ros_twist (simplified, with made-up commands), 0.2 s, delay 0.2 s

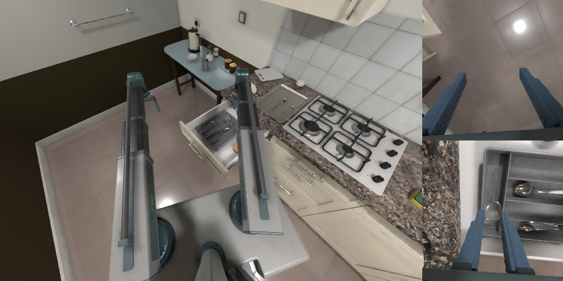R 673 -391 195, 1 -3 -100, -40 92 -3, 22. L 793 169 195, 0 0 -100, 0 100 0, 80. Camera 30 -20 882, 52 -15 -84, -28 -96 0

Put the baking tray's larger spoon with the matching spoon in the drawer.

right_twist: {linear: {x: -0.014, y: -0.130, z: 0.000}, angular: {x: 0.00, y: 0.00, z: -0.62}}
right_gripper: {position: 0.027}
left_twist: {linear: {x: 0.000, y: 0.000, z: 0.000}, angular: {x: 0.00, y: 0.00, z: 0.00}}
left_gripper: {position: 0.080}
